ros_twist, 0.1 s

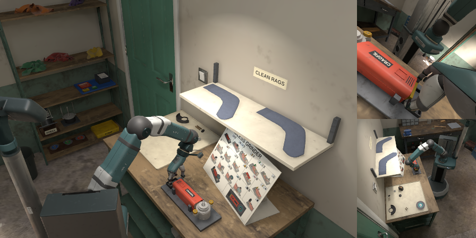R 304 -337 60, -12 -3 -99, -50 86 4, 33, tips 15 13 124, 15 79 125, 7 44 65. Base. Camera -809 -273 1139, 84 -6 -54, -9 -100 -2

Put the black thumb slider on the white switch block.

twist: {linear: {x: 0.000, y: 0.000, z: 0.004}, angular: {x: 0.00, y: 0.00, z: 0.00}}
gripper: {position: 0.033}
thumb: {thumb_x: 0.000, thumb_y: 0.000, thumb_z: 0.000}
index: {index_x: 0.000, index_y: 0.000, index_z: 0.000}
middle: {middle_x: 0.000, middle_y: -0.004, middle_z: 0.014}
cmd_vel: {linear: {x: 0.000, y: 0.000}, angular: {z: 0.00}}
